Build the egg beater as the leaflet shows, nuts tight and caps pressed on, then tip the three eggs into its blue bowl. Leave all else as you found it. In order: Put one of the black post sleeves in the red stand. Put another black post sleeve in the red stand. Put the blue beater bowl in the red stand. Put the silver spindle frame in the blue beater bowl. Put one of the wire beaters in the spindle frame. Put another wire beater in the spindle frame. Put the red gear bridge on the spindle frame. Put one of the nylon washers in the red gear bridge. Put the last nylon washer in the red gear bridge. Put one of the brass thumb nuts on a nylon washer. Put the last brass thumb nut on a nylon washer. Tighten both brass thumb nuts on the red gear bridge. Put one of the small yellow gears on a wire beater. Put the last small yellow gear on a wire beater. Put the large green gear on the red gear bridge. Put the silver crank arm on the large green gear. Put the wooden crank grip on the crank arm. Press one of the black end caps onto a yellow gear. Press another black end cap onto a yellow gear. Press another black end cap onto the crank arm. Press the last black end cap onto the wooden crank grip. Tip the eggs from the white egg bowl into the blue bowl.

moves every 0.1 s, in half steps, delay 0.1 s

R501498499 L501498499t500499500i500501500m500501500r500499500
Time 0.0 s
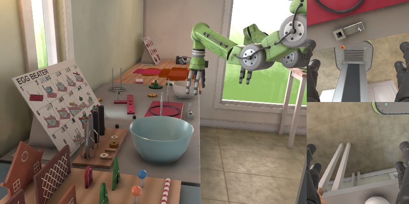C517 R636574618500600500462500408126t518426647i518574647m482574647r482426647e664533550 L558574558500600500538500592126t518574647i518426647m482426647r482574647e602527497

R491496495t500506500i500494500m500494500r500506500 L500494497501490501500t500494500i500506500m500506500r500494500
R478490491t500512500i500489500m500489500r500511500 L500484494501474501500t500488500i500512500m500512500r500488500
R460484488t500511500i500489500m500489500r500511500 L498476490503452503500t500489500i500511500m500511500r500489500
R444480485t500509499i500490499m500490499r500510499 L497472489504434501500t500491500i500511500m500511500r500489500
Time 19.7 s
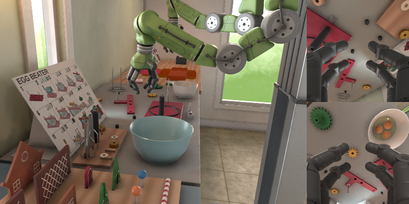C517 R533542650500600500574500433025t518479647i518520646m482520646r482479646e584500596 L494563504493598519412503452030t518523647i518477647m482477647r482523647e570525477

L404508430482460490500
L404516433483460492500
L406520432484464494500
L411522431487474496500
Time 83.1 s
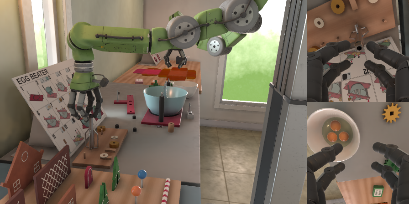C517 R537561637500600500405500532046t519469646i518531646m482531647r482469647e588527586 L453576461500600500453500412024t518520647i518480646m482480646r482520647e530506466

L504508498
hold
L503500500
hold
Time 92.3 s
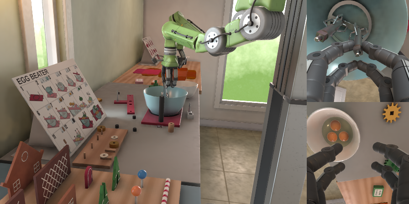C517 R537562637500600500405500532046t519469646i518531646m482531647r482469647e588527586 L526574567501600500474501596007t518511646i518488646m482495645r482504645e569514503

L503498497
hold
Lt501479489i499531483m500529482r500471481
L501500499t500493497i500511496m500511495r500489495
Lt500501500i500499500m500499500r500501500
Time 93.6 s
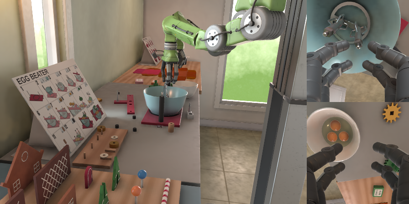C517 R537562637500600500405500532046t519469646i518531646m482531647r482469647e588527586 L526567567500600500474500596031t518524646i518477646m482481646r482519646e569511503

L471476421499494499500
L465472401500490500500
L461476387500484500500m500499500
L461482385500478500500
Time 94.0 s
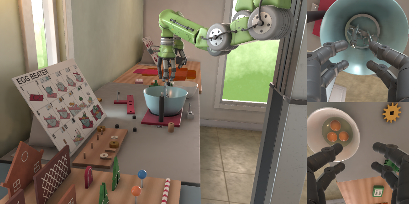C517 R537562637500600500405500532046t519469646i518531646m482531647r482469647e588527586 L520561553501600500470500595032t518524646i518476646m482476646r482523646e570511495

L464490382497474500500
L465496380497472500500
L465504380497472500500
L464508382497472500500
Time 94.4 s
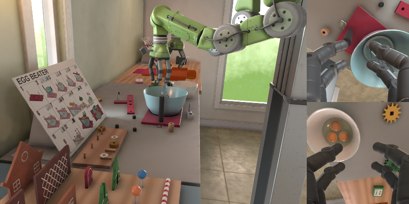C517 R537561637500600500405500532046t519469646i518531646m482531647r482469647e588527586 L512559529500600501454500589032t518524646i518476646m482476646r482524646e573511483

L462510380499472501500
L461508382499472501500
L461508382499474501500
L459506383497478500500
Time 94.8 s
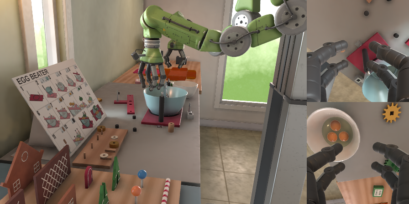C517 R537562637500600500405500532046t519469646i518531646m482531647r482469647e588527586 L504560505500600501437499578032t518524646i518476646m482476646r482524646e575512476

L460506386497486500500
L461504393499492501500
L468504415
L478502440
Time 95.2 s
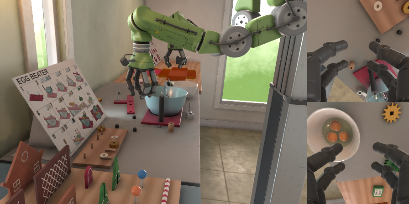C517 R537562637500600500405500532046t519469646i518531646m482531647r482469647e588527586 L496561482500600501429500570032t518524646i518476646m482476646r482524646e571512472

L490500467
hold
hold
hold
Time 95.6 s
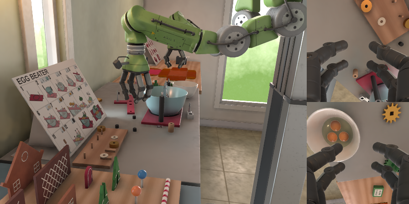C517 R537561637500600500405500532046t519469646i518531646m482531647r482469647e588527586 L493562473500600500429500570032t518524646i518476646m482476646r482524646e569512470

hold
hold
L500500500
hold
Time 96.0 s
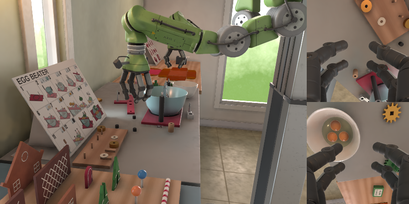C517 R537562637500600500405500532046t519469646i518531646m482531647r482469647e588527586 L493562473500600500429500570032t518524646i518476646m482476646r482524646e569512470

hold
L503500500
hold
Le497488500 B500499500
B503491500
B508478500
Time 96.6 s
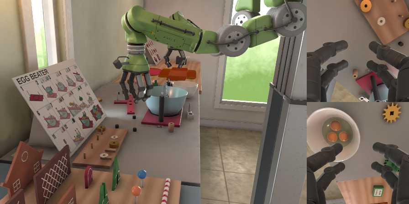C517 R537561637500600500405500532046t519469646i518531646m482531647r482469647e588527586 L493562474500600500429500570032t518524646i518476646m482476646r482524646e569511471

B512466501
B512463501
B510470501
B505485500
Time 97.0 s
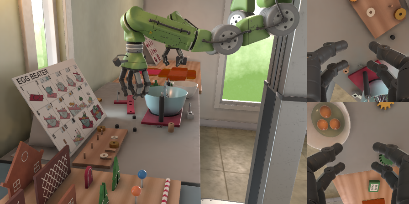C517 R534562651500600500405500532046t519469646i518531646m482531647r482469647e585527598 L490562488500600500429500570032t518524646i518476646m482476646r482524646e567511482

hold
hold
hold
hold
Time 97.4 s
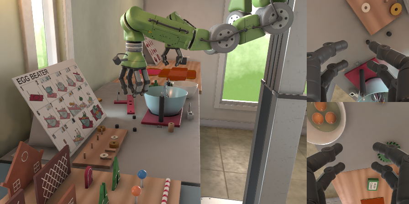C517 R534561652500600501405500532046t519469646i518531646m482531647r482469647e585527601 L490562489500600500429500570032t518524646i518476646m482476646r482524646e567511486

L498498514499500499500
hold
hold
hold
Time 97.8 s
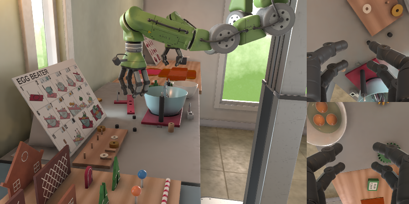C517 R534562653500600500405500532046t519469646i518531646m482531647r482469647e585527601 L489562490500600500429500570032t518524646i518476646m482476646r482524646e566511486

hold
hold
R489504477
R470516462500498500500e494508489
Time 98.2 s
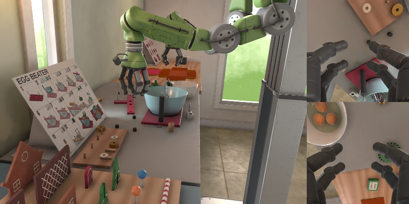C517 R534561652500600500405500532046t519469646i518531646m482531647r482469647e585527601 L490562489500600500429500570032t518524646i518476646m482476646r482524646e566511486

R451528443500492500500e493506481
R442534430500488500500e492504476
R436538419500484500500e489508477
R434536414499482501500
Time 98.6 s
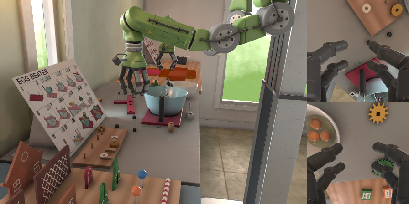C517 R523568640501600500403501526046t519469646i518531646m482531647r482469647e583528598 L490562490500600500429500570032t518524646i518476646m482476646r482524646e566511486

R434536412500480503500
R434536412500480503500
R433538413499480501500
R431540415499478501500
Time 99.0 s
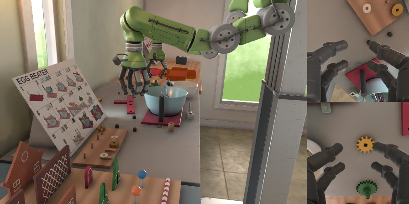C517 R509576622501600501401500512046t519469646i518531646m482531647r482469647e579531593 L490562489500600500429500570032t518524646i518476646m482476646r482524646e566511486

R433540416499478501500
R433538416500480503500
R433536416500482503500
R433536416500484503500
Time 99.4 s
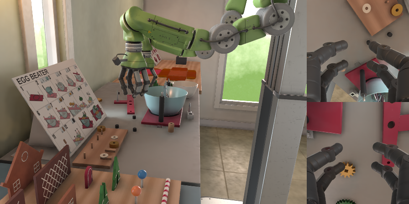C517 R495585604501600501400501497046t519469646i518531646m482531647r482469647e571531590 L490562489500600500429500570032t518524646i518476646m482476646r482524646e566511486

R436536419499488501500
R441534425499492501500
R451526440
R467516459
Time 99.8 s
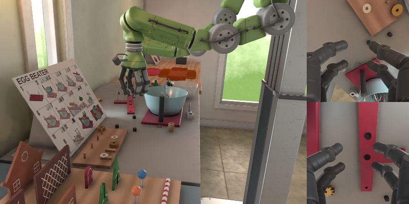C517 R482592588501600501401501490046t519469646i518531646m482531647r482469647e560527585 L490562489500600500429500570032t518524646i518476646m482476646r482524646e566511486

R483506480
R497500495
hold
R504498501499498501500
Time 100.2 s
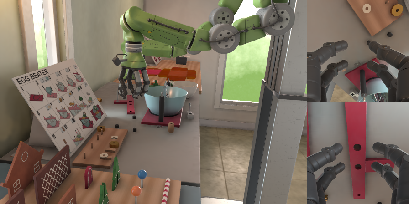C517 R478594584500600501401500490046t519469646i518531646m482531647r482469647e555525583 L490562489500600500429500570032t518524646i518476646m482476646r482524646e566511486

R501498501
hold
hold
hold
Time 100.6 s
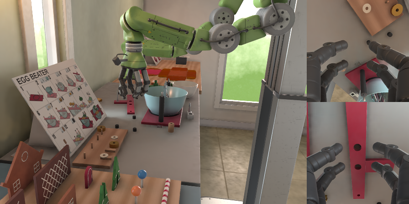C517 R478594584500600500401500489046t519469646i518531646m482531647r482469647e555525583 L490562489500600500429500570032t518524646i518476646m482476646r482524646e566511486

R503512505
R503526508
R503536508
R502536504
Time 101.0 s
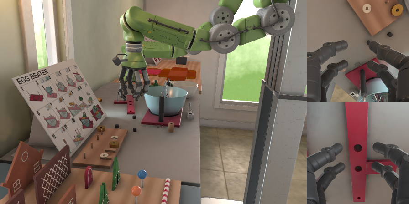C517 R478598585500600500401500489046t519469646i518531646m482531647r482469647e555525584 L490562489500600500429500570032t518524646i518476646m482476646r482524646e566511486

R501532501
R501522499
R503514500
R503506500
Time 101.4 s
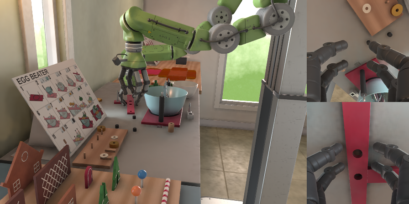C517 R478604585500600500401500489046t519469646i518531646m482531647r482469647e554525584 L490562489500600500429500570032t518524646i518476646m482476646r482524646e566511486

hold
hold
hold
Rt500505500i500496500m500495500r500505500
hold
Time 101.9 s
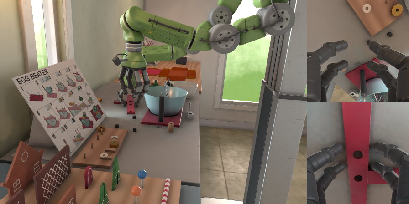C517 R478605585500600500401500489046t519469646i518531646m482531647r482469647e554525584 L490562489500600500429500570032t518524646i518476646m482476646r482524646e566511486

Rt500505500i500496500m500495500r500505500
Rt500504500i500496500m500495500r500505500
Rt500504500i500496500m500495500r500505500
Rt500499500i500496500m500495500r500505500
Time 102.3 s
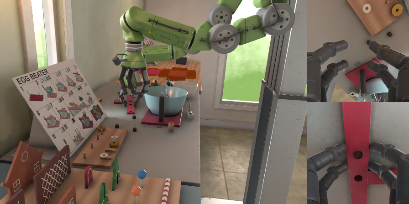C517 R478605585500600500401500489035t519475647i518526646m482525647r482475647e554525584 L490562489500600500429500570032t518524646i518476646m482476646r482524646e566511486

Rt500499500i500496501m500501500r500500499
Rt500507498i500492498m500490497r500510497
Rt500520493i500476490m500474489r500527489
Rt500529487i500462480m500461479r500540479
R503488500t500530486i500460478m500458477r500542477
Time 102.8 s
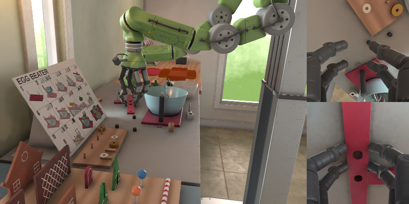C517 R478605585500600500401500489030t519477646i518523646m482523646r482477646e554525584 L490562489500600500429500570032t518524646i518476646m482476646r482524646e566511486

R503470500m500459478
R503444497
R505420491
R512402481500502500500
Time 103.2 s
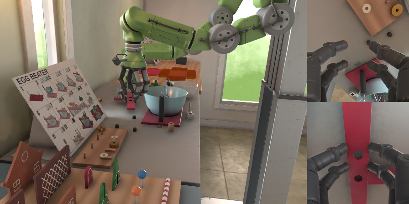C517 R478597585500600500401500489029t519478646i518523646m482523646r482478646e555525584 L490562489500600500429500570032t518524646i518476646m482476646r482524646e566511486

R522392472500506500500
R536392463500510500500
R550398453501512499500
R565410448501516499500
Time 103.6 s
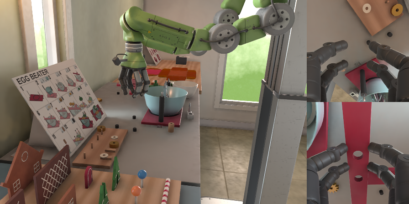C517 R484576579499600500400499494029t519478646i518523646m482523646r482478646e560526582 L490562489500600500429500570032t518524646i518476646m482476646r482524646e566511486

R576426445500518500500
R589442443500518500500
R596458441500518497500
R599472441500516497500
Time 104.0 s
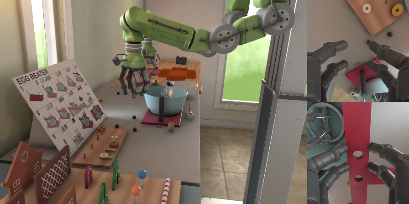C517 R500562567498600500400498506029t519478646i518523646m482523646r482478646e570527579 L490562489500600500429500570032t518524646i518476646m482476646r482524646e566511486

R597486442500514497500
R584496451501510499500
R565500464
R540502477
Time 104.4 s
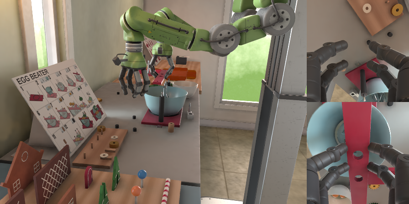C517 R518560556499600501401499515029t519478646i518523646m482523646r482478646e585526578 L490562489500600500429500570032t518524646i518476646m482476646r482524646e566511486

R519502490
R505500497499500499500
hold
hold
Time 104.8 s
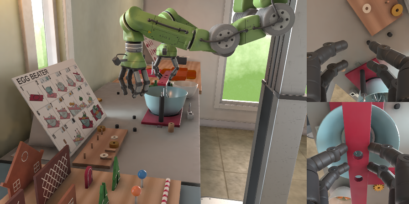C517 R521560554500600500401500515029t519478646i518523646m482523646r482478646e589526578 L490562489500600500429500570032t518524646i518476646m482476646r482524646e566511486

R504508501503500500500
R503518500504500501500
R503522500504500501500e501510499
R501518501e504504501
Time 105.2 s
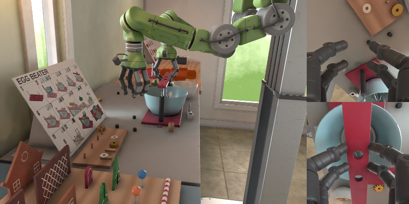C517 R521563554500600502401499515029t519478646i518523646m482523646r482478646e589527578 L490562489500600500429500570032t518524646i518476646m482476646r482524646e566511486

R504514504e506502503
R503508508
R499502507
R495498503
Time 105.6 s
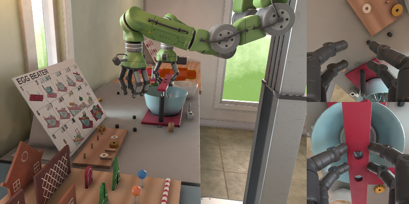C517 R521566555500600502401499515029t519478646i518523646m482523646r482478646e590528579 L490562489500600500429500570032t518524646i518476646m482476646r482524646e566511486

R494498497
R497498495
R501498490
R504496490
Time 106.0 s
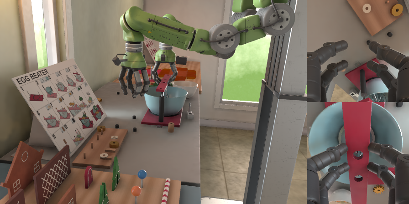C517 R520566555500600502401499515029t519478646i518523646m482523646r482478646e589529578 L490562489500600500429500570032t518524646i518476646m482476646r482524646e566511486

R508496491
R511496494
R513496498
R511496502
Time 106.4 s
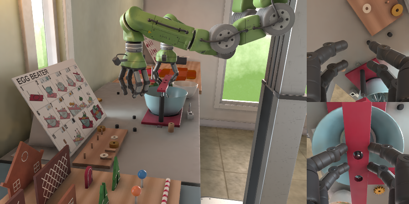C517 R521566553500600502401499515029t519478646i518523646m482523646r482478646e590529578 L490562489500600500429500570032t518524646i518476646m482476646r482524646e566511486

R510498507
R508500509
R505498510
R502496510
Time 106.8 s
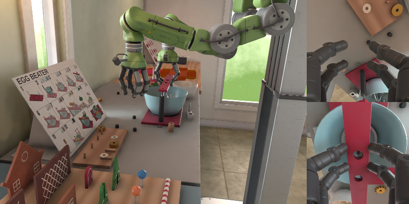C517 R523566554500600502401499515029t519478646i518523646m482523646r482478646e591529579 L490562489500600500429500570032t518524646i518476646m482476646r482524646e566511486

R498496509
R493498507
R492498503
R493498499
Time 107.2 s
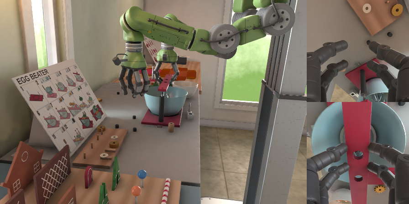C517 R522566556500600502401499515029t519478646i518523646m482523646r482478646e591529579 L490562489500600500429500570032t518524646i518476646m482476646r482524646e566511486

R500498494
R505498491
hold
hold
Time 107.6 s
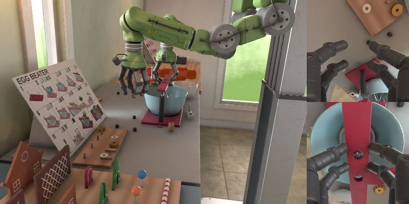C517 R521567554500600502401499515029t519478646i518523646m482523646r482478646e590529578 L490562489500600500429500570032t518524646i518476646m482476646r482524646e566511486

hold
hold
R503500500
R503504500
R503508500
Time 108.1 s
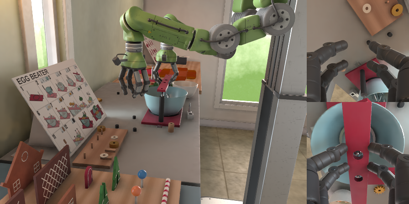C517 R521567554500600502401499515029t519478646i518523646m482523646r482478646e590529578 L490562489500600500429500570032t518524646i518476646m482476646r482524646e566511486

R503508500
R503508500
R503508500
R503510500
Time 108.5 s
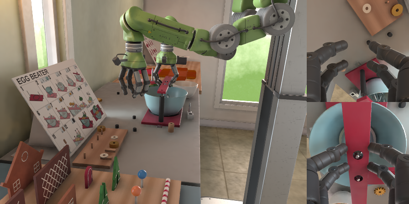C517 R521569554500600502401499515029t519478646i518523646m482523646r482478646e590530578 L490562489500600500429500570032t518524646i518476646m482476646r482524646e566511486

R503510500
R501510501
R504496501
R503496503
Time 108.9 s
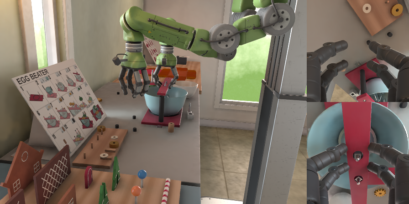C517 R521570554499600502401499515029t519478646i518523646m482523646r482478646e591531579 L490562489500600500429500570032t518524646i518476646m482476646r482524646e566511486

hold
hold
R503496500
hold
